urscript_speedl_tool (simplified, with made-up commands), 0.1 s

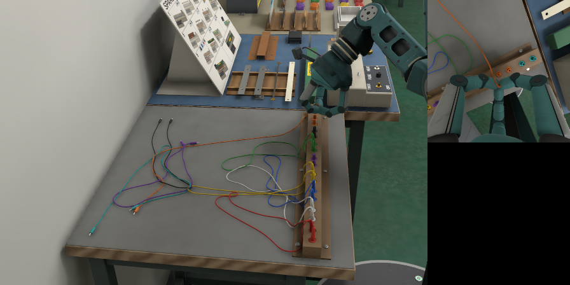R 210 615 1067, -20 97 14, 90 13 42, 0, tips 0 -9 136, 9 5 136, -6 3 136. Base. Camera 677, -3 54 84, 100 6 0

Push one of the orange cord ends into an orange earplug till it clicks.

speedl(in_tool([0.020, -0.011, 0.042, -0.07, -0.04, -0.01]), a=5)
rq_move(255)
set_thumb([0.000, 0.000, 0.000])
set_index([0.000, 0.000, 0.000])
set_middle([0.000, -0.010, 0.000])
set_base([0.000, 0.000, 0.00])
